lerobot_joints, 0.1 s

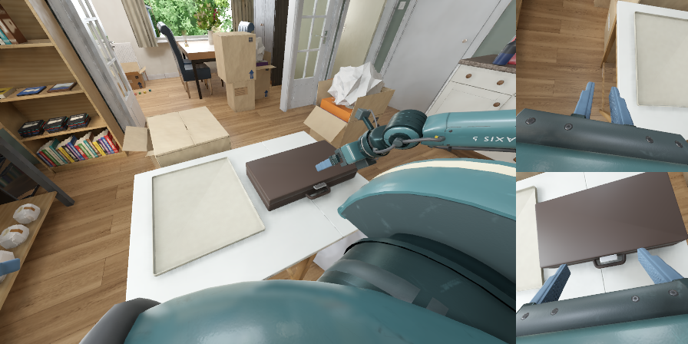R joints 57 126 -76 134 -102 35 30, 308 -483 191, 56 -8 -82, -16 -99 -1, 110. L joints 28 65 -19 135 -119 81 32, 432 257 219, 58 -19 -79, -32 -95 -1, 25. Torso joints 356. Base. Head -35 43. Camera 98 -47 539, 60 -41 -68, -57 -82 0
{"right_j1.pos": 56.8, "right_j2.pos": 126.0, "right_j3.pos": -76.0, "right_j4.pos": 133.8, "right_j5.pos": -102.5, "right_j6.pos": 34.9, "right_j7.pos": 29.7, "right_grip.pos": 100, "left_j1.pos": 27.9, "left_j2.pos": 65.3, "left_j3.pos": -19.2, "left_j4.pos": 135.0, "left_j5.pos": -119.1, "left_j6.pos": 81.2, "left_j7.pos": 31.7, "left_grip.pos": 23, "t1.pos": 356.2, "forward.pos": 0.0, "left.pos": 0.0, "turn_left.pos": 0.0, "pan.pos": -34.5, "tilt.pos": 43.0}

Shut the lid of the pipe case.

{"right_j1.pos": 56.8, "right_j2.pos": 125.9, "right_j3.pos": -76.0, "right_j4.pos": 133.9, "right_j5.pos": -102.7, "right_j6.pos": 34.9, "right_j7.pos": 30.1, "right_grip.pos": 100, "left_j1.pos": 27.9, "left_j2.pos": 65.3, "left_j3.pos": -19.2, "left_j4.pos": 135.0, "left_j5.pos": -119.1, "left_j6.pos": 81.2, "left_j7.pos": 31.7, "left_grip.pos": 23, "t1.pos": 356.2, "forward.pos": 0.0, "left.pos": 0.2, "turn_left.pos": 0.0, "pan.pos": -34.5, "tilt.pos": 43.0}
